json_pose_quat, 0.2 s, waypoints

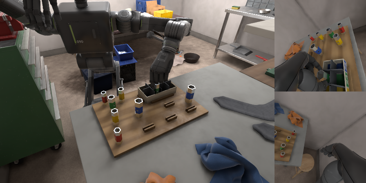R 436 -15 337, 0 0 -100, 100 0 0, 96, tips 15 -12 123, 21 106 124, 4 106 125, -13 107 122, -28 104 102. L 476 343 84, 2 -1 -100, -80 60 -2, 17, tips 15 -25 124, 15 -70 125, 6 -44 64, -10 -42 57, -22 -42 52. Camera 1013 225 467, -79 5 -61, 8 100 -2
{"right": {"position": [0.436, -0.015, 0.337], "rotation": [0.000, -0.707, -0.707, 0.001], "gripper": 0.096, "thumb": [0.015, -0.012, 0.123], "index": [0.021, 0.106, 0.124], "middle": [0.004, 0.106, 0.125], "ring": [-0.013, 0.107, 0.122], "little": [-0.028, 0.104, 0.102]}, "left": {"position": [0.476, 0.343, 0.084], "rotation": [0.005, -0.446, 0.895, -0.008], "gripper": 0.017, "thumb": [0.015, -0.025, 0.124], "index": [0.015, -0.070, 0.125], "middle": [0.006, -0.044, 0.064], "ring": [-0.010, -0.042, 0.057], "little": [-0.022, -0.042, 0.052]}}

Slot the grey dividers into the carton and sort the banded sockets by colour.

{"right": {"position": [0.437, -0.015, 0.337]}, "left": {"position": [0.476, 0.343, 0.091], "gripper": 0.020, "thumb": [0.015, -0.023, 0.124], "middle": [0.006, -0.045, 0.069], "ring": [-0.010, -0.040, 0.063], "little": [-0.022, -0.041, 0.055]}}
